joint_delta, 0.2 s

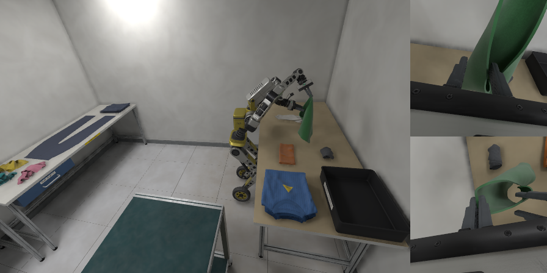R joints 149 -3 -119 47 -65 100 -53, 507 -77 1256, 51 -32 -80, -85 -6 -52, 3. L joints 138 11 -104 112 -119 77 104, 470 -42 1126, 93 -10 -34, -11 -99 0, 40. Torso joints 299. Base. Camera 148 -1687 1913, -29 79 -54, 96 26 -13

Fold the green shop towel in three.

R500500500499500500501499 L489497493487488491496500 B500500500
